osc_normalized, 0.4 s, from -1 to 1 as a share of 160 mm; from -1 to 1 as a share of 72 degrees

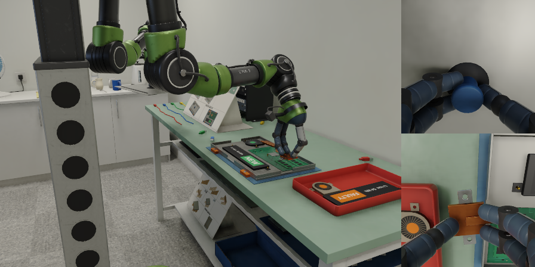R 458 -225 92, 0 -1 -100, -11 99 -1, 19, tips 0 -17 145, 12 18 147, -12 18 147. L 236 467 213, 0 0 -100, -8 100 0, 11, tips 0 16 144, 12 -13 145, -12 -12 145. Base. Camera -116 -947 423, 36 88 -30, 92 -38 -1

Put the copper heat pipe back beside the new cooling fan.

[0.229, 0.559, -0.018, -0.001, 0.001, -0.048, 0.94, 0.000, 0.000, 0.000, 0.000, 0.000, 0.000, 0.000, 0.000, 0.000, 0.000, 0.000, 0.000, 0.000, 0.000, 0.000, 1.00, 0.000, 0.000, 0.000, 0.000, 0.000, 0.000, 0.000, 0.000, 0.000, 0.000, 0.000, 0.000]
